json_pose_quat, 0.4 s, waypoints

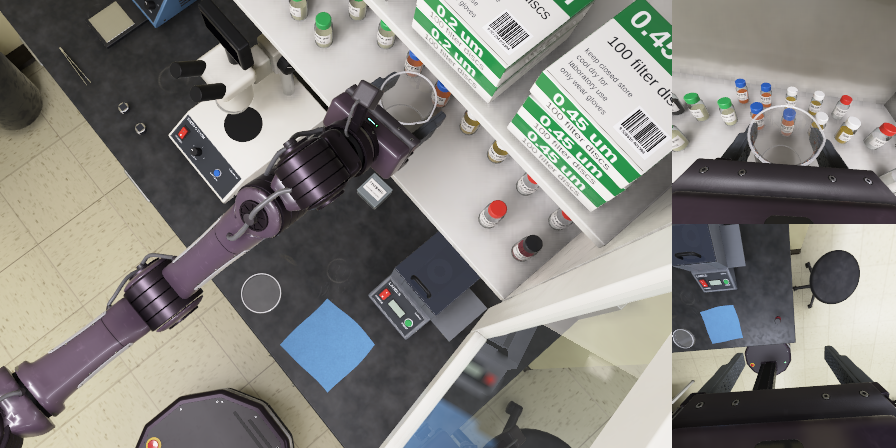R 539 -226 367, 0 0 -100, 0 -100 0, 110. L 796 191 643, 89 10 -45, 11 -99 0, 72. Camera 489 -17 1400, 16 18 -97, 77 -64 0
{"right": {"position": [0.539, -0.226, 0.367], "rotation": [0.000, -1.000, 0.000, 0.001], "gripper": 0.110}, "left": {"position": [0.796, 0.191, 0.643], "rotation": [0.027, -0.850, -0.049, -0.523], "gripper": 0.072}}

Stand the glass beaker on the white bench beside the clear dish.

{"right": {"position": [0.540, -0.226, 0.367]}, "left": {"position": [0.703, 0.185, 0.651], "rotation": [0.032, -0.852, -0.050, -0.520], "gripper": 0.066}}
